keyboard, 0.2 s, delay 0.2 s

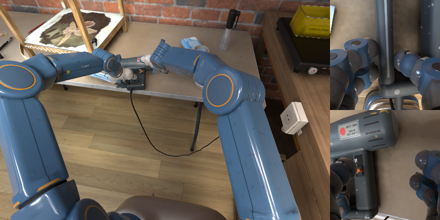R -46 521 663, -18 69 70, 94 34 -9, 59, tips 0 -42 116, 15 40 118, -15 40 118. L -179 594 629, 19 88 43, 97 -23 4, 13, tips 0 20 116, 15 -15 118, -15 -17 117. Camera 627, 0 79 61, 100 0 0

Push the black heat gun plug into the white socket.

R> d40 r14 s20 k5 l1 x1 L> a2 r14 s4 z14 thumb 0 8 0 index 0 -8 -1 middle 0 -8 0
